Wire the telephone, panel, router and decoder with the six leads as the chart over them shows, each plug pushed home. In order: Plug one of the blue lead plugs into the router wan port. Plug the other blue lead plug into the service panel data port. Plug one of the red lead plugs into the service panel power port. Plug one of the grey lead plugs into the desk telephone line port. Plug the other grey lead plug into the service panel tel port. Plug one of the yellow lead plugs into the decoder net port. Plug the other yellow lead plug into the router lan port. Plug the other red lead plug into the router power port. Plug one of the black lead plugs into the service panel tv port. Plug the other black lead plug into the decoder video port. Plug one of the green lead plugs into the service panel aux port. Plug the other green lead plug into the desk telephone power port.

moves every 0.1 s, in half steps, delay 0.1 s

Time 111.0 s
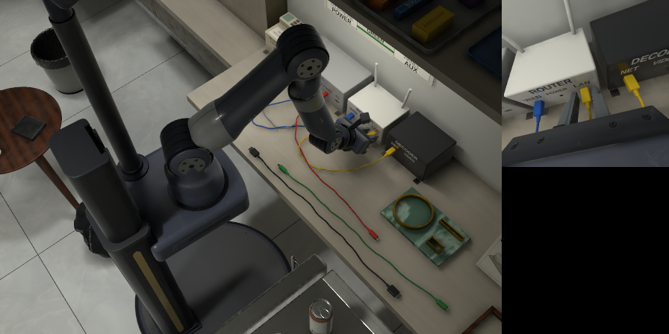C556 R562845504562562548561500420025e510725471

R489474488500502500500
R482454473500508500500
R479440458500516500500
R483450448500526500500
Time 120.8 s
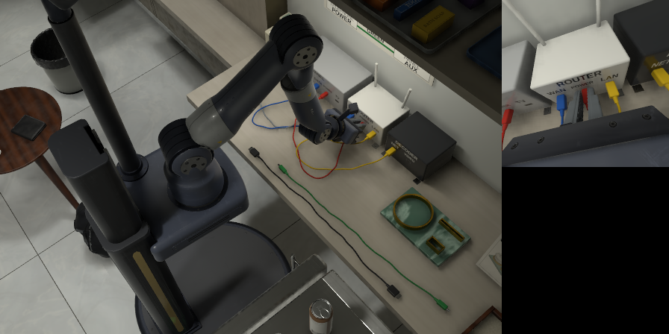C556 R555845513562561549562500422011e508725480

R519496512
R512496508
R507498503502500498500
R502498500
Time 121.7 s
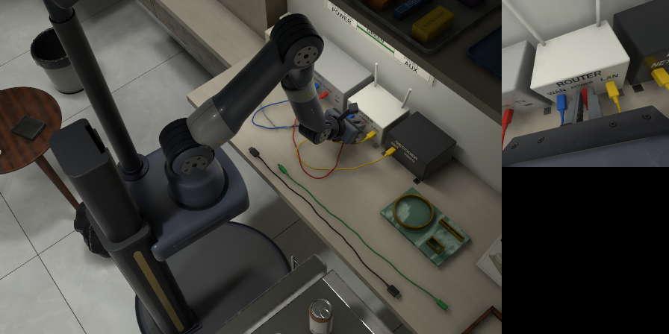C556 R555845513562561549562501422011e508725479

hold
hold
hold
hold
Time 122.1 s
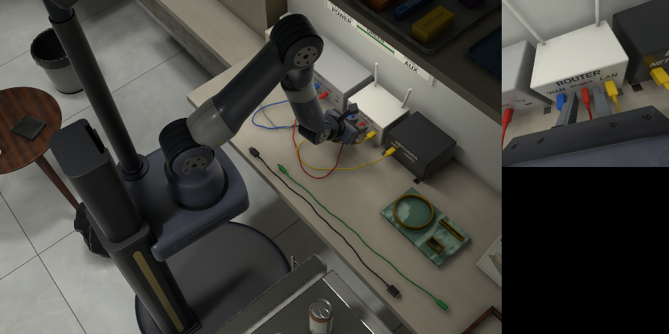C556 R555845513562561549562501421029e508725479

hold
R497492497
R492482493
R481466490500496500500
R464448483500490500500
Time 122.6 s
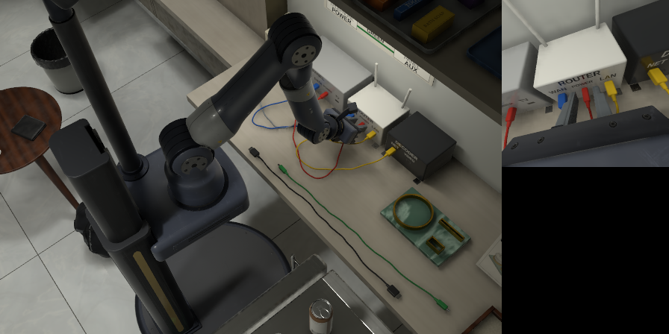C556 R554842512562561549562501422029e507723479

R451444480500482500500
R445454483500472500500
R442472488500464500500
R438484489500460500500
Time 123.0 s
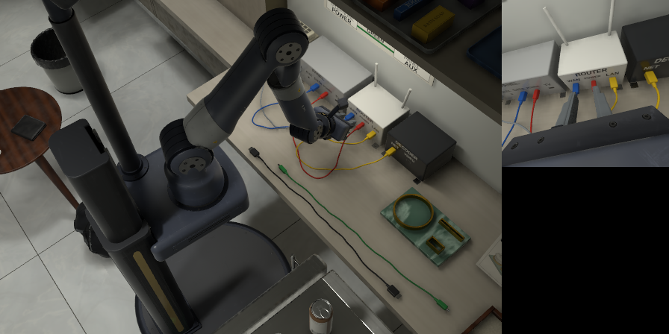C556 R543832509553561559574500433029e500713471

R439490491500460500500
R439496491500460500500
R437498491500460500500
R437500491500460502500
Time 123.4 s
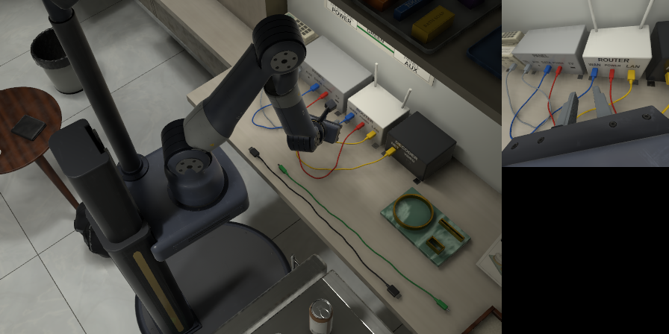C556 R530830506534562571590500457029e499710463

R437500491500460502500
R438500489500462500500
R436500489500462500500
R436500489500460500500
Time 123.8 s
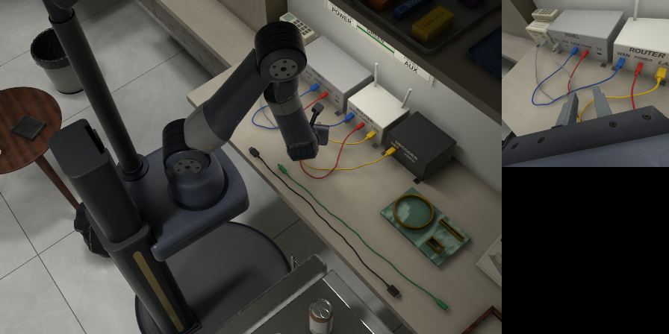C556 R516830504512562578599500485029e499710458

R436500489500460500500
R438500487500460500500
R438500487500460502500
R438500487500462502500
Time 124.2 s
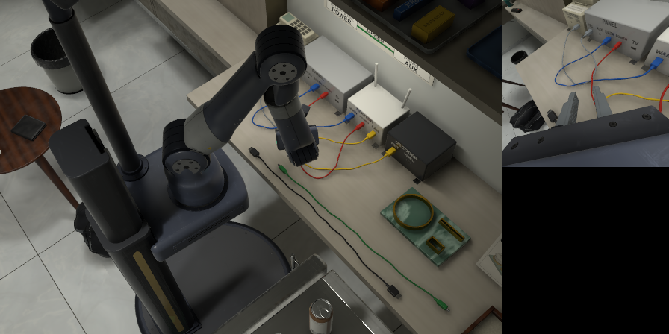C556 R503830502489562578599500515029e499710455

R438500487500462500500
R435502485498460500500
R435508485498460500500
R436516487500462500500
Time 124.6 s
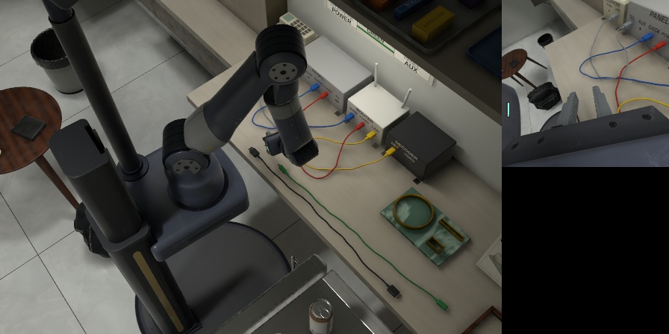C556 R489831499466562571590500543029e499710456

R443530490500468500500
R450546494500476500500
R465548499500486500500
R484536499
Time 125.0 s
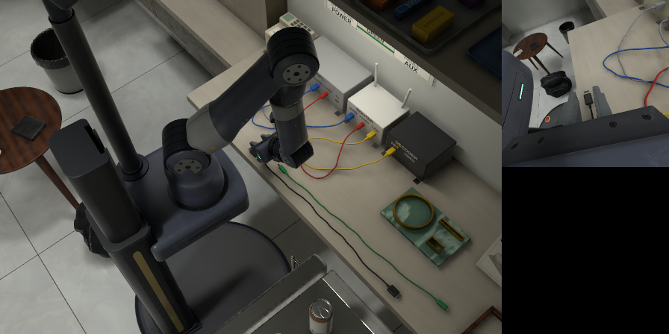C556 R477839497452562562579500561029e505716460

R494520499
R498508500
hold
hold
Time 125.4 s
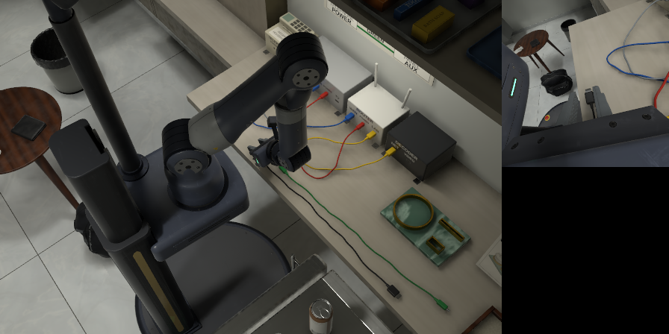C556 R476843497452562562579500562029e510722462

hold
R498506502
R495514505
R492528510
R490538512
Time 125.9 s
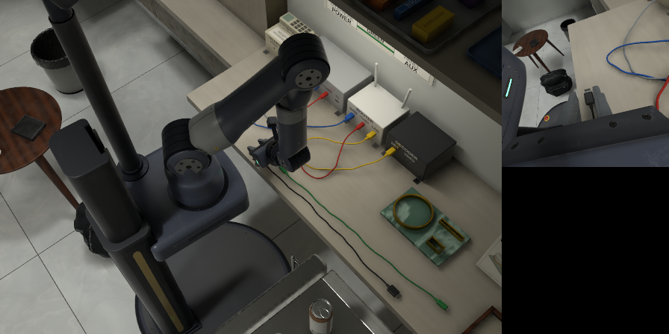C556 R475845498452562562579500562029e511723463

R494540510
R497534503
R500522500
R500510500
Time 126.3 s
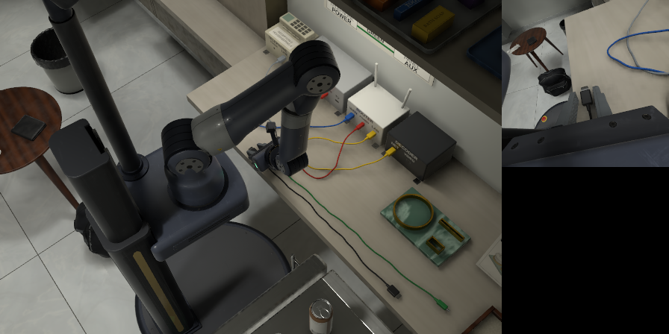C556 R474853500452562562579500562029e517732466

R500504500498500500500
hold
hold
R500498498500500500471
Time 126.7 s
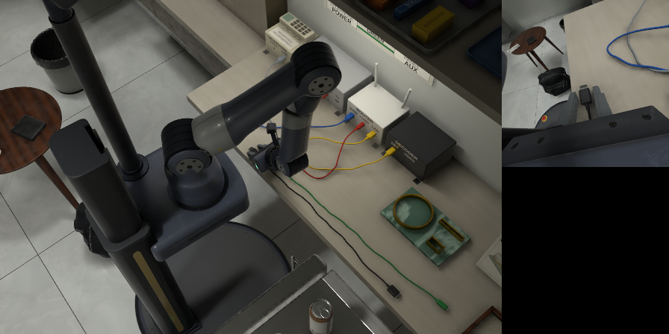C556 R474854500452562561579501562029e517734467

hold
hold
hold
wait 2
R498488500
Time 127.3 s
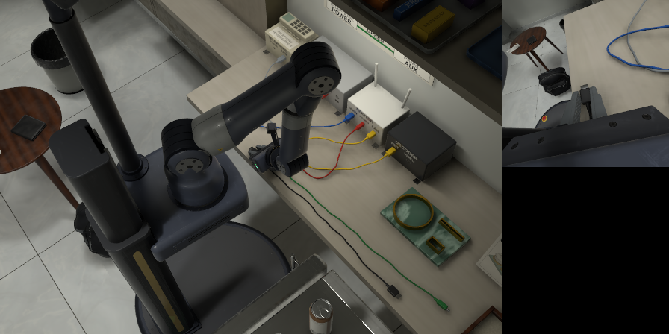C556 R474854500451562561579501562019e517734467

R500472500
R504450501502506500500
R510436506502512500500
R517440513500524500500
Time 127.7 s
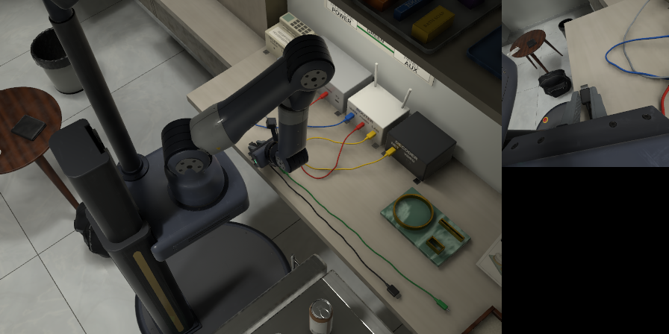C556 R475846500454562563581500559019e513727466

R526452517500534500500
R533464522500538500500
R538474523500538502500
R542482524502538500500
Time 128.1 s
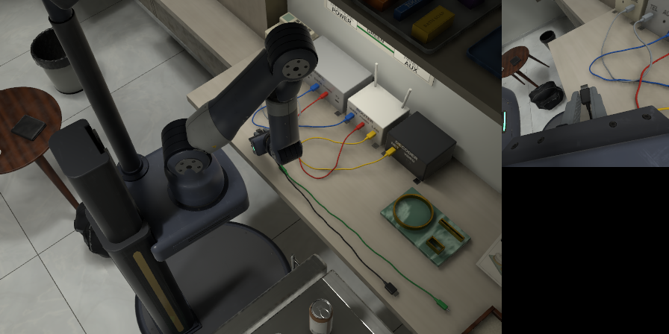C556 R481836505470563572593501538019e504716463

R544488523502540500500
R544492525500540500500
R544496525500538500500
R544496523500538498500
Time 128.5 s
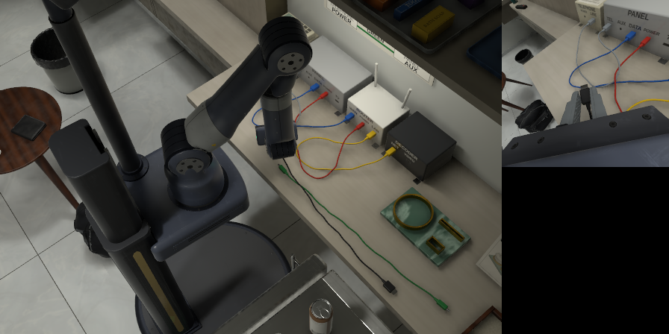C556 R491834510492562578600501509019e502713465

R543496521500538498500
R543496521500540500500
R545498521500540500500
R545496521500538500500
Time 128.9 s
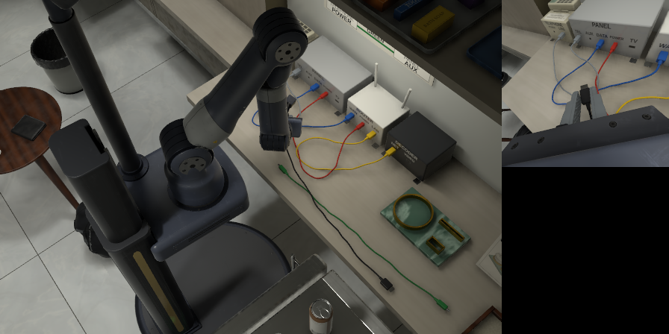C556 R501834515515563577598501480019e499713471

R543496521500538500500
R543496521500540498500
R545498521500540498500
R545498519500540500500
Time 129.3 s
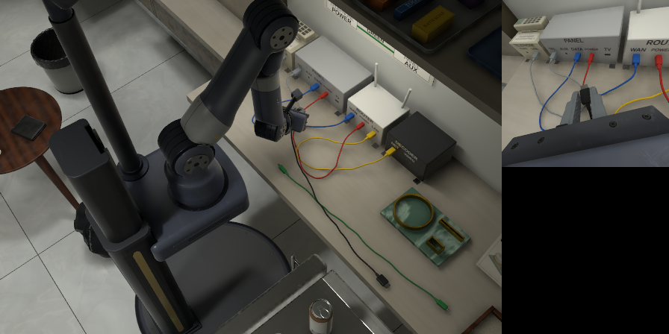C556 R510833520536563569588500453019e494712481

R545498519500540500500
R543500519500538500500
R545504521500536498500
R548508524500530498500
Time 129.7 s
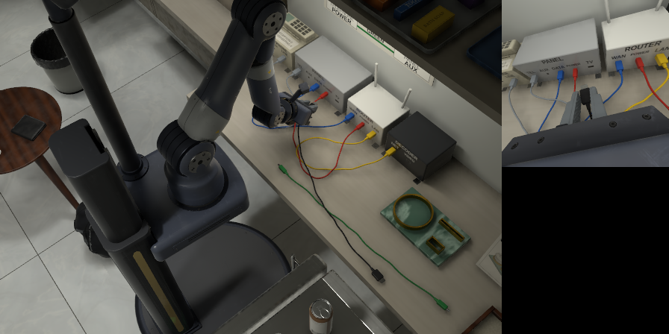C556 R520833525554563556571501430019e488712490

R549510528500520500500
R538510523500510500500
R523508513500504500500
R510504506
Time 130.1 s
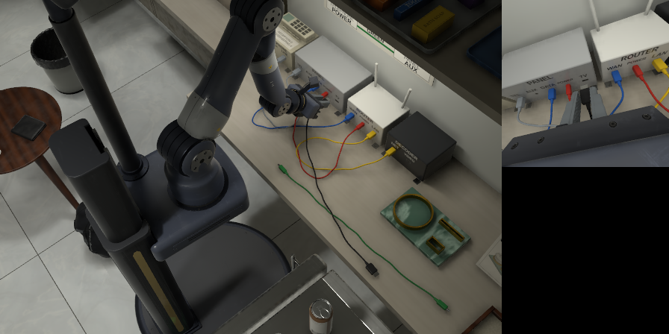C556 R529836530561563548562500421019e487715495

R502500500
hold
hold
R502510502
R507524505
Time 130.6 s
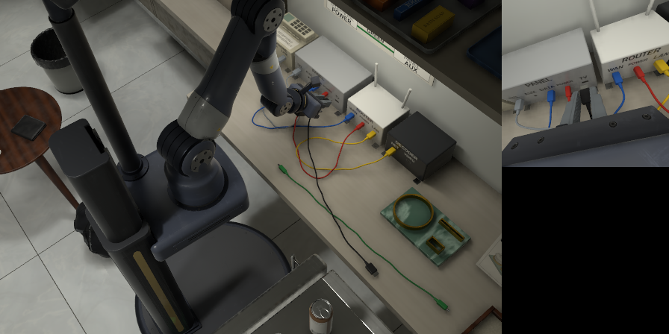C556 R530836531561563548562500421019e488715496

R514536509500502502500
R517536513
R517524511500502500500
R512510510
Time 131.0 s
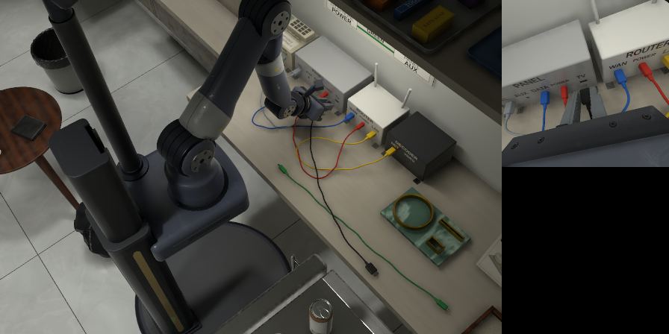C556 R533843533561563548561501421019e492722500

R510500506
R510498506
R509498504
R510498506502500498500
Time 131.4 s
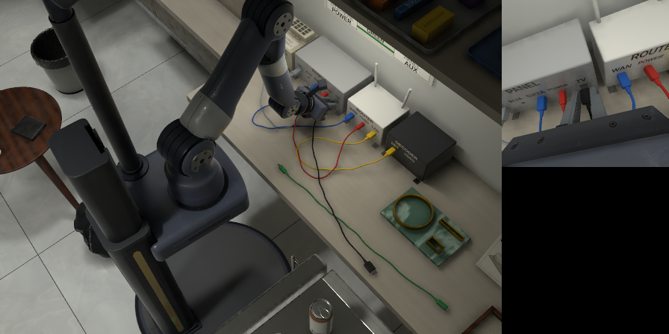C556 R535845535561563547561501420019e493723501

R512498508
R514498509
R517498511
R519498514503500495500
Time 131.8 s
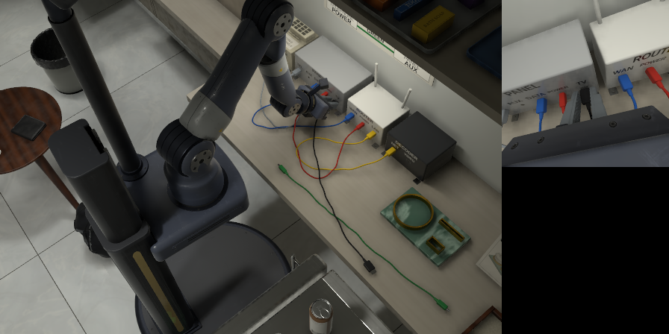C556 R536845535561563547561501421019e493723501

R522498516
R521496514505500495500
hold
hold
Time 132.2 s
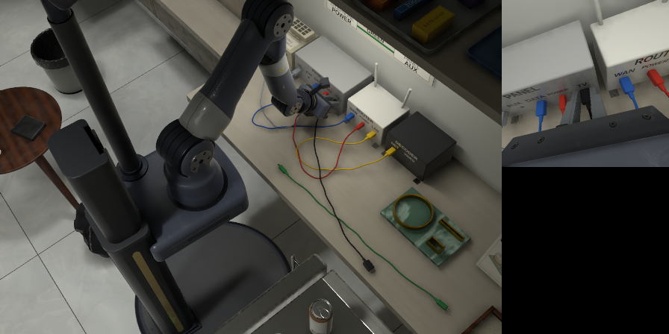C556 R537845536561563548561501421019e493724501

R514496509503502497500
R509496504502502498500
R504498499500500498500
R500498498
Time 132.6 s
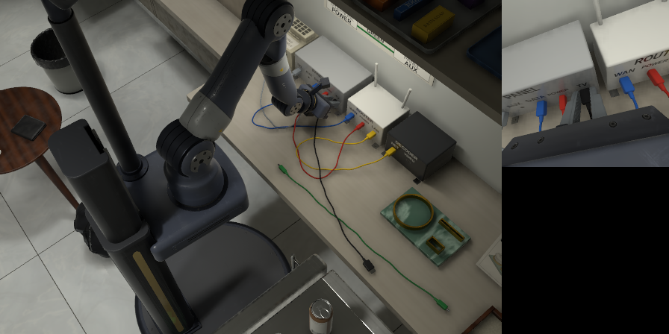C556 R537845536561563547561501420019e493723501

R499498496
R499498496500500500500
hold
hold
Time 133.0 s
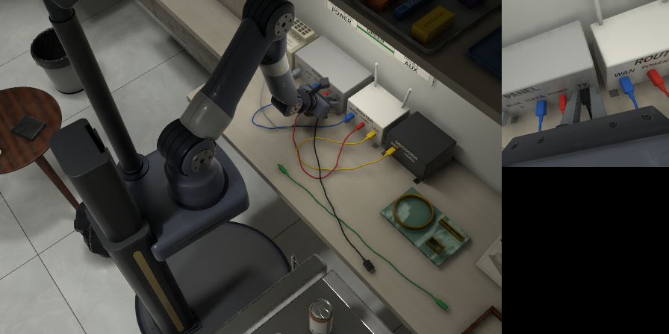C556 R537845536561563548561500421019e493723501

R500498498500502500510
hold
hold
hold
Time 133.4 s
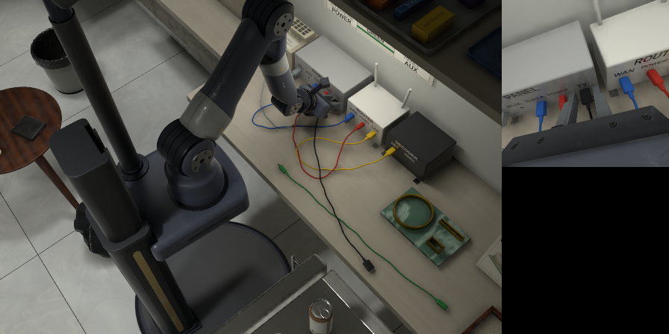C556 R537844536562563547560501420029e493723501

R497498497
R495488495
R492476490
R487460478
